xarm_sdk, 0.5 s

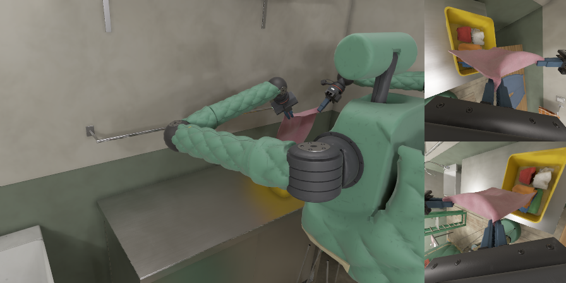R 571 -559 461, 20 61 -77, 29 -79 -54, 3. L 599 -345 462, 4 -64 -77, -47 -69 55, 7. Base. Camera -270 881 948, 70 -60 -40, -64 -77 3
right.set_servo_cartesian([570.5, -559.1, 461.4, -144.8, -19.4, 7.1])
right.set_gripper_position(20)
left.set_servo_cartesian([598.6, -344.6, 462.2, 144.3, -19.3, -21.1])
left.set_gripper_position(53)
base.move(0.0, 0.0, 0.0)

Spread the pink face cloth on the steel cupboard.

right.set_servo_cartesian([570.1, -559.3, 461.6, -144.7, -19.2, 6.9])
right.set_gripper_position(2)
left.set_servo_cartesian([598.7, -344.0, 462.4, 144.3, -19.3, -21.1])
left.set_gripper_position(45)
